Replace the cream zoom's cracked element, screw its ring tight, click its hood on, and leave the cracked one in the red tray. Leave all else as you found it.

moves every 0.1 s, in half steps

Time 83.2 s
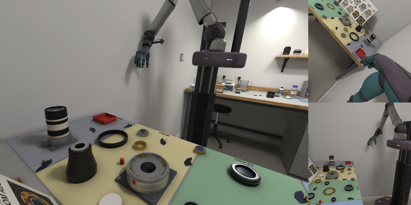C515 R479503485500600500473500404096t515488623i521606624m504606625r487607622l472604602e531382489

R502500499
hold
Ri501500500r500489501l500498501
Ri502500500m501500500r500458494l502476507
Ri502500500m502500500r502437467l506446496
Rm502500500r503451448l507440468
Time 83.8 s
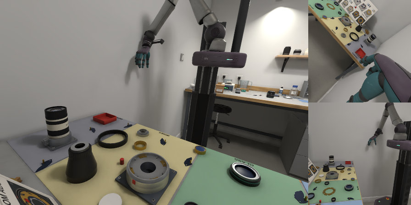C515 R479504485500600500473500404096t515488623i523605624m505606625r488561612l474575609e531382489

Rl505463455
Rl501490466
Rl500500486
Rr500500495l500501494
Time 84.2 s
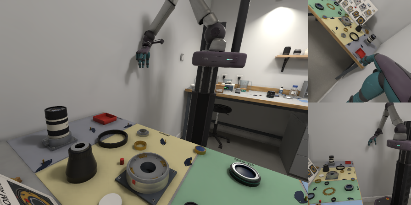C515 R479504485500600500473500404096t515488623i523606624m506606625r490540571l478538563e531382489

B503499500
Rr500500498 B512498500
R501498498r500500499 B524496500
B537493500
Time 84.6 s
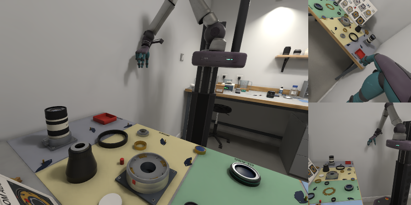C515 R478503482500600500473500404096t515488623i523606624m506606625r490540567l479539560e529382485

B547491500
B556489500
B561489500
B565488500
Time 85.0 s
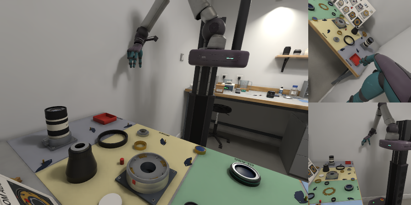C515 R467503460500600500473500404096t515488623i523606624m506606625r490540566l479539560e519382465

B566488500
B565488500
B561489500
B556490501
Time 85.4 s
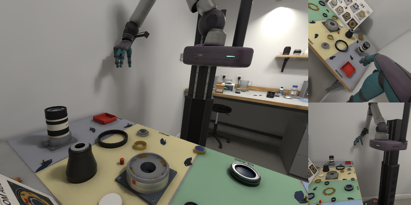C515 R455503435500600500473500404096t515488623i523606624m506606625r490540566l479539560e507382440

B548491501
B538493500
B526495499
B514497500
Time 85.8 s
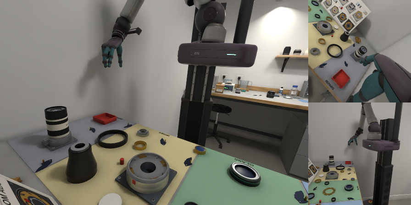C515 R448503419500600500473500404096t515488623i523606624m506606625r490540566l479539560e500382425

hold
hold
hold
hold
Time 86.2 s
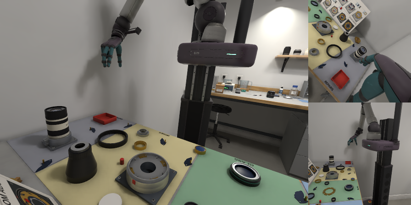C515 R447503420500600500473500404096t515488623i523606624m506606625r490540566l479539560e499382424

hold
hold
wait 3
R502500499
R503502497503502497500
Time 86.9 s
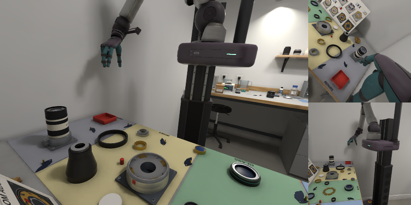C515 R447503419500600500474500404096t515488623i523606624m506606625r490540566l479539560e499382424

R504506495504504493500
R505508491508508488500e495500488
R503512489511512485500e494500486
R502514486516516482500e493500481
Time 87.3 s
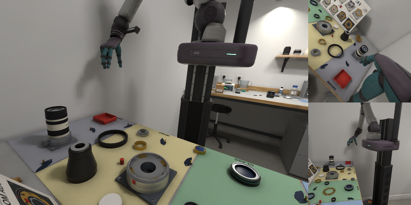C515 R448505418505600503470505405096t515488623i523606624m506606625r490540566l479539560e499382422

R501518484521518479500e491502476
R499518481523522478500e490502470
R496520478527526479500e490502465
R491518476529530482500e489502461
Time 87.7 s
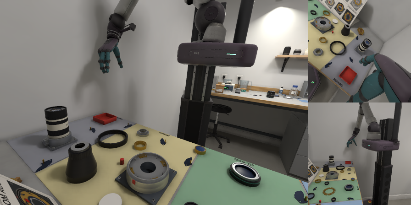C515 R448508416518597514462520410096t515488623i523606624m506606625r490540566l479539560e497383418

R483518472532534485500e489502459
R478516468533536489500e491502455
R470514462533540495500e492502452
R464512454530540503500e492502450
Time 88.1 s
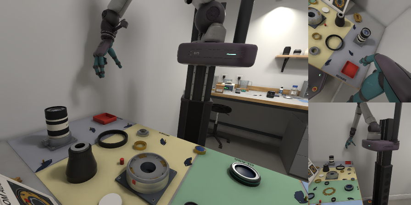C515 R445510412528592526448537423096t515488623i523606624m506606625r490540566l479539560e496383411

R458508445526542510500e495502448
R452504437522542517500e495502446
R446500429516542522500e498502445
R443498420511540526500e500502446
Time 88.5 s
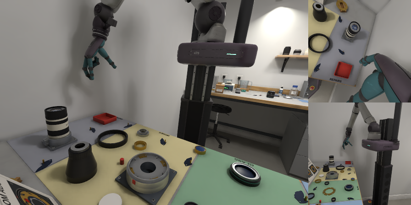C515 R438511403529590531430542442096t515488623i523606624m506606625r490540566l479539560e495383403

R444494410504536528500e502504446
R444490402499534531500e504502447
R448486394492530533500e507502450
R453484392486528531500e508502452
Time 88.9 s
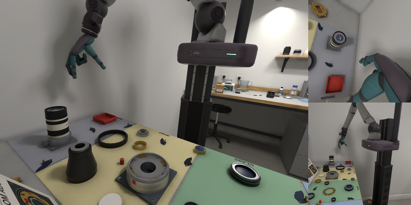C515 R429511389520594528415531457096t515488623i523606624m506606625r490540566l479539560e495384395

R460482390481524530500e509502457
R467480390477520527500e508502459
R474480394476516524500e509502463
R482480401475512520500e508502467
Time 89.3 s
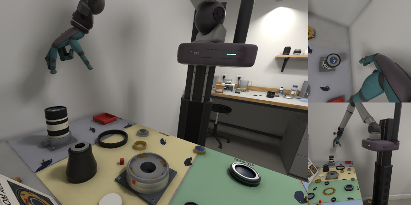C515 R423508371509598516407514466096t515488623i523606624m506606625r490540566l479539560e497384388

R487482412476510516500e507502471
R494484425479508513500e507500477
R496486438483506509500e506500481
R499490454488504507500
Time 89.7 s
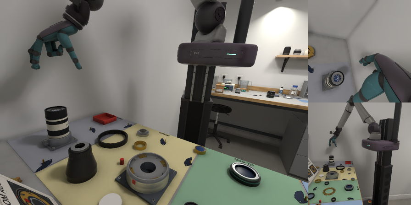C515 R421506358502600504405503469096t515488623i523606624m506606625r490540566l479539560e498384384

R500492471491502503500
hold
hold
hold
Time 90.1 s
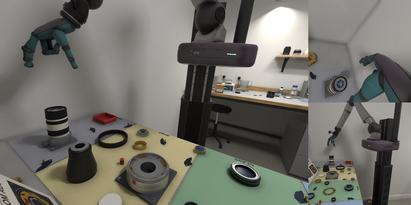C515 R421505354500600500405500470096t515488623i523606624m506606625r490540566l479539560e498385383

hold
hold
R504498501
R506498502
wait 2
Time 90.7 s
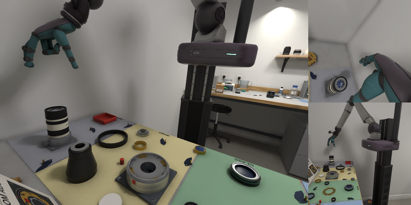C515 R421505354500600500405500470096t515488623i523606624m506606625r490540566l479539560e498384383

R503498503
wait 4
R502508501e500510500
R502524501e500526500
R502544501e499544498
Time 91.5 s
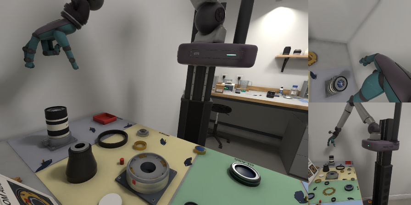C515 R421506354500600500405500470096t515488623i523606624m506606625r490540566l479539560e498385383

R501562502e495558494
R501564502e495562496
R501564502e497562497
R502556501e500558500
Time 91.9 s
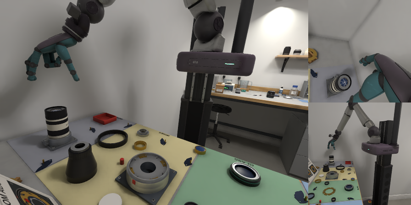C515 R421516354501600500405501470096t515488623i523606624m506606625r490540566l479539560e498395383

R502556501e500558500
R502552501e502556501
R502544501e507550504
Re506534506
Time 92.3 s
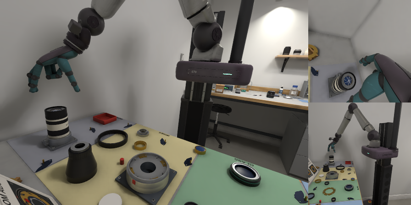C515 R421525354500600500405500470096t515488623i523606624m506606625r490540566l479539560e498403383

R503512503
hold
hold
hold
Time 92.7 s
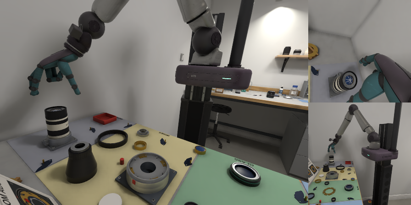C515 R421526354500600500405500470096t515488623i523606624m506606625r490540566l479539560e499406383

hold
R494528498t500505501i500493501m500494500
R488556498t500512501i500485501m500488500
R488576498t500513501m500488500
R492578500t500506500i501496500m500495500
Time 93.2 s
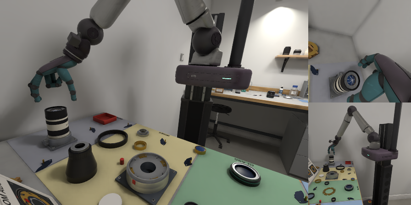C515 R420533354501600500405501470080t515499624i523592625m506596625r490540566l479539560e495410381

R498564499t500505500i501498500m500495500
R502548501t500506500i500497500m500497500l500500499
R502528501499500502500t500519500i499490500m500491499r500501498l500501498
Rt499500500i499500500m500499500r500501500l501500500
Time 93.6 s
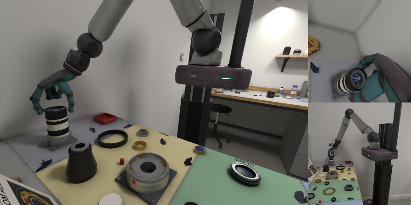C515 R419541353501600500405501470065t515508625i523587625m506590625r490540566l478539559e490415377

Rt500495500i500503500
Rt500491500r500500501l500500501
Rt500496500
Rt500499500
Rt500504500i500496500m500495500
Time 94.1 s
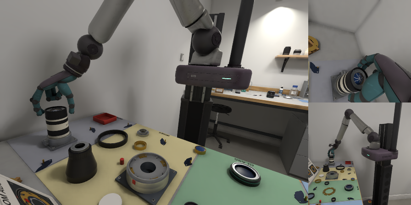C515 R419542353500600500405500470072t515503625i523590626m506591625r490540566l479539560e490416377

R503498503
Ri500496500m500495500
Rt500503500i500496500m500495500
R504498501t500503500i500496500m500495500
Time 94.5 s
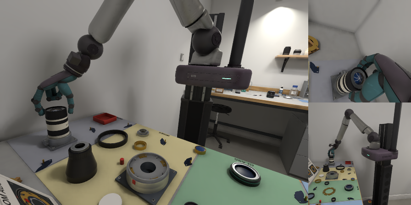C515 R419542353500600500405500470062t515507625i523585625m506584625r490540566l479539560e490416377

Rt500503500i500495500m500495500
Rt500503500i500495500m501500500
Rt500504500i500501500
Rt500504500i500501500
Rt500504500
Rt501508499i500494500m499494499r500500499
Rt502527495i499484498m499485497r500500497l500500498
Rt504544486i498475495m499476493l501500497
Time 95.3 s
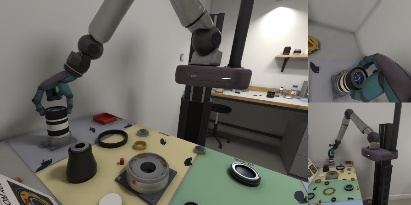C515 R419542353500600500405500470052t515514624i524581625m506581625r490540564l478539558e490416377

Rt505548483i498474494m499475492r500500497
Rt505549481i498472493m500473491r500500497l501501497
R501492502i497472494r500500497
R501488502r500500497l500500498
R502482501t505549481r500500497l500500498
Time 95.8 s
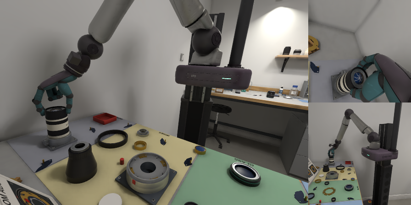C515 R419542353500600500405500470051t515515624i524581625m507581625r490540560l479540555e490416377

R502476501
R502470501r499501498l500501498
R503470503
R503474503
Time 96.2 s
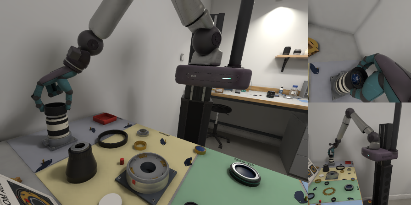C515 R419538353500600500405500470051t515514625i524581625m507581625r490541558l479541552e492413378

R501472502r500501499l500501498
R501470502
R502472501
R502480501r500501499
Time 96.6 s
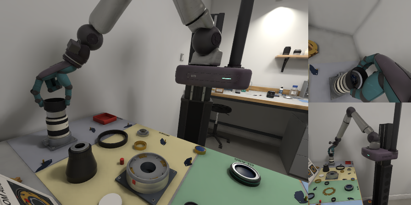C515 R419534353500600500405500470051t515514625i524581625m507581625r490542557l478542551e494411380

hold
hold
hold
hold
R502492515500530500500
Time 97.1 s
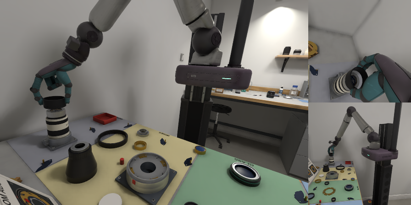C515 R419533353500600500405500470051t515514625i524581625m507581625r490543556l478542551e494410380

R502486528500560500500
R501484544500586500500
R498484556500596500500
R494490569501600502500
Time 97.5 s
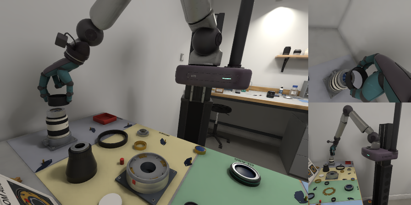C515 R419532359501600500400501505051t515514625i524581625m507581625r490543556l478542551e503413362

R491500577501602502500
R494512582501604502500
R494524582501604502500
R494540582501604502500
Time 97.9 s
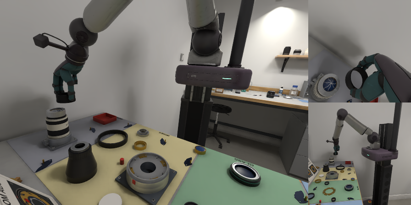C515 R418533371501600499418501557051t515514625i524581625m507581625r490543556l478542551e509426344

R495556580501602502500
R496578576502600501500
R497598570502598501500
R498612554502586501500
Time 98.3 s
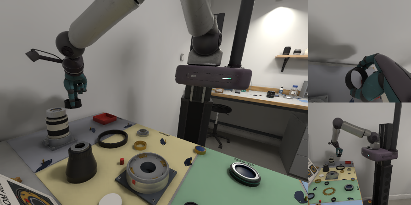C515 R416544382500600500459500591051t515514625i524581625m507581625r490543556l478542550e503445338

R499616537500570500500
R502600521500548500500
R503580511500528500500
R505558506
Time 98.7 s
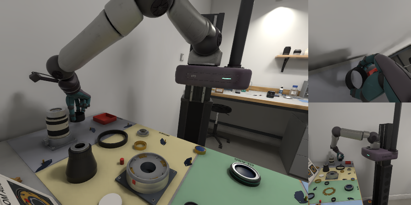C515 R416560387500600500489500599051t515514625i524581625m507581625r490543556l478542550e495462339

R503540503
R501524502
hold
hold
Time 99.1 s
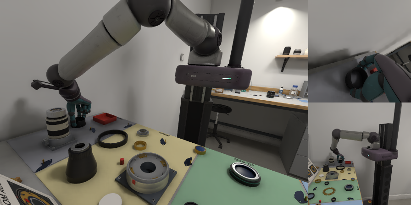C515 R416566387500600500492500600051t515514624i524581625m507581625r490543556l478542551e493466340

Rt506549481m499473492
hold
hold
R502500501t503527494i498485498m500486497
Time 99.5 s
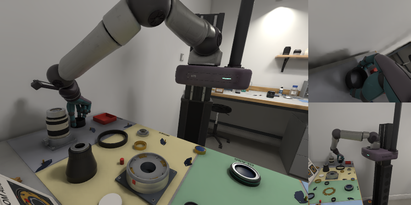C515 R416566387500600500491500600051t515514625i524581625m506581625r490543556l478542551e493466340

Rt499500500i501500500m501500500
Rt499498500i500502500m500502500
R502498501t499497500i500504500m500504500
R502480501t500489499i499510500m500510500r500499502l500499501
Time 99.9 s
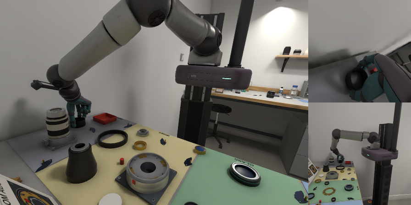C515 R416566387500600500491500600059t515510625i524584625m506584625r490542556l478542551e493466340

R502456501500502500500i500510500m500511500r500497503l501498505
R505420497498512499500t500495500i500504500m500504500r500498506l500499504
R512392493498522499500t500501500i500497500m500497500r500499504l501498504
R524376484498536501500t500503501r500500503l500499504
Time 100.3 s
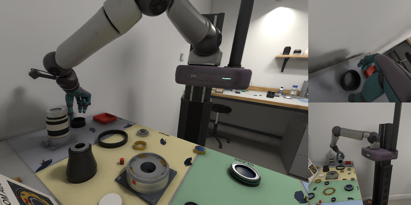C515 R417554387500600499498501600071t515503624i524589626m507589626r490540562l479539556e494460340

R536372471496548501500t500503500r500500502l501499504
R547380454496560501500r500500502l500500503
R555390437494572500500r500500502
R550410417494584500500r500500502
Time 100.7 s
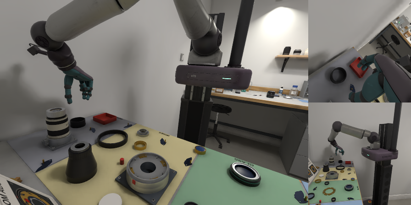C515 R424536379498600497530503595067t515506624i524588626m507588626r490540564l478539559e499449339

R535428404493592502500r500500502
R509456394493598502500
R484480393493600504500
R463512401494600505500
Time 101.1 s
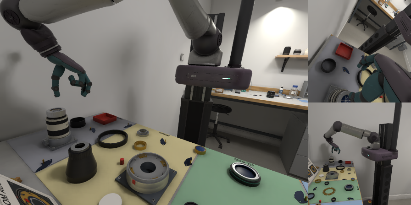C515 R425529363494600496573508568067t515506624i524588626m507588626r490540566l478539559e495449342

R455538413494594505500
R464556441495572503500
R479562466496548501500
R492556485
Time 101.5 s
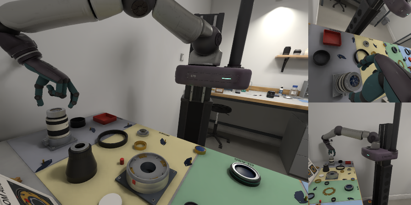C515 R419537354491600497593510537067t515506624i524588626m507588626r490540566l478539559e484458350

R499546496498512501500
hold
R502514501
R502504501
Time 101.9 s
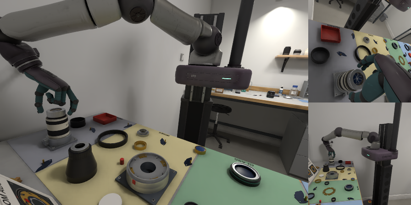C515 R419542353490599497594510533067t515506624i524588626m507588626r490540566l478539559e482462352

hold
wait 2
Rt500506500i500496500m500495500
hold
Rt500505500i500496500m500495500
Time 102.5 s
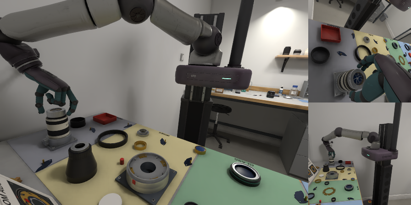C515 R419542353490599497594510533059t515510624i524585626m507584626r490540566l478539559e482462352

Rt500505500i500495500m500495500
R502500501t500504500m500495500
Rt500504500i500495500m500495500
Rt500504500i500495500m500494500
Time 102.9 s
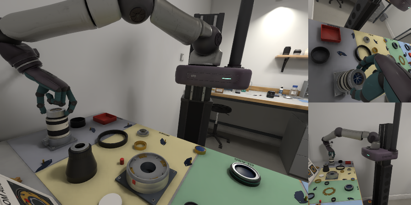C515 R419542353490599497594510533049t515515624i524579626m507579626r490540566l478539559e482462352

R501498502i500495500m500499500
Rt501507500m500496499
Rt502526495i499488498m499487496r500501498l501500498
Rt504542486i498479495m499478492r500500497
Rt505546481i497475493m499476491r500500497l501500497
R502498501500496500500t505547481i497473493m500474491r500500497
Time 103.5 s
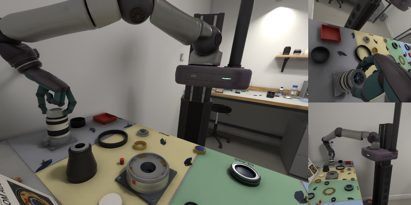C515 R419542353490599497594510533043t515518624i524577625m505577625r490540563l479539557e482462352

R502498501500488500500r500500497l501500498
R502498501500478500500r500500497l500500498
R501498502499468502500t504547480r500500497l500500498e517504478
R501498502499454502500
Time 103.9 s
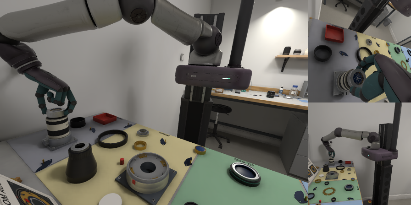C515 R419542353491600495589510544043t518518625i524577625m506576625r490540559l479539554e483462351

R501498504499438502500t501547480r500501497l500501498
R501498504499416502500
R501498504499390502500
R501498502499370502500r499501499l500501499
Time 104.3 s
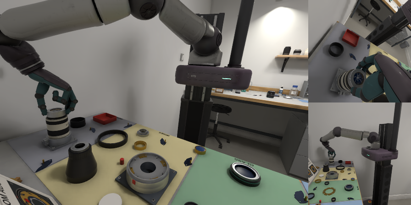C515 R419542353494599491562511578043t515518625i524576625m506577625r490541557l479540552e489461344

R501498502501360502500
R502498501502354501500e602452433
R500498500502354501500i497475493r500502499l500501499
R502498501500352500500
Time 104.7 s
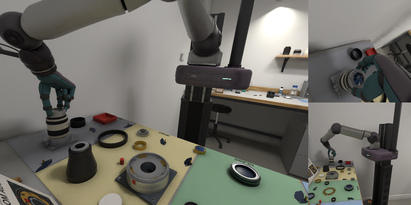C515 R419542353502599490490511599043t513518624i525576625m507577625r490543556l478542551e504454334

R502498501499352502500
R502498501499352502500t506545482i496477494m499476492
R502498501499354502500i496476493m499475491
R504500501500356500500t506548480i496475493m499474491
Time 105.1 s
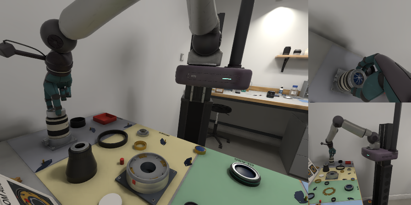C515 R419542353509599494423511563043t514518625i524576625m506576625r490543556l478542551e511439335

R504500501500360500500
R504500501498366499500
R504500499498372499500
R505500497498378499500
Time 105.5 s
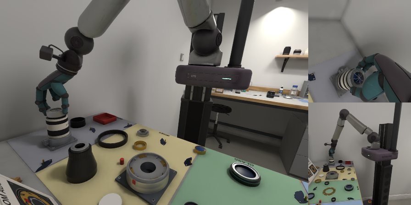C515 R419542354511599502401511497043t517519624i525577625m504576625r490543556l478542551e499421358

R505498497496380499500e397468743
R505498497496380499500
R504498499496374499500
R504498499496366499500
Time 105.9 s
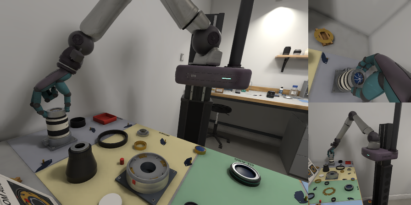C515 R419542353508599509422511438043t514519624i524577625m504577626r490543556l478542551e483418392

R502496501497360497500
R501496502497356497500
R501496502497354497500
R501496502497354497500
